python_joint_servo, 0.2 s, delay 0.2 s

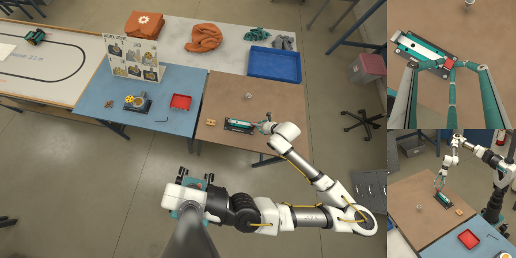R joints 122 84 -119 136 72 -62 146, 554 -323 930, 47 16 -87, 4 -99 -16, 18, tips 0 -24 202, 7 8 200, -8 8 200. Torso joints 284. Base. Camera 110 2 1783, 35 9 -93, 22 -97 -1
arm.servo_j([2.121, 1.460, -2.073, 2.367, 1.259, -1.075, 2.549])
arm.gripper.move(0.018)
arm.move_thumb(0.000, -0.024, 0.202)
arm.move_index(0.007, 0.008, 0.200)
arm.move_middle(-0.008, 0.008, 0.200)
torso.move(0.284)
base.move(0.000, 0.000, 0.000)

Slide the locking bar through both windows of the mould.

arm.servo_j([2.124, 1.459, -2.070, 2.371, 1.265, -1.079, 2.547])
arm.gripper.move(0.040)
arm.move_thumb(0.000, -0.055, 0.200)
arm.move_index(0.008, -0.009, 0.196)
arm.move_middle(-0.003, -0.014, 0.194)
base.move(0.000, -0.001, -0.001)
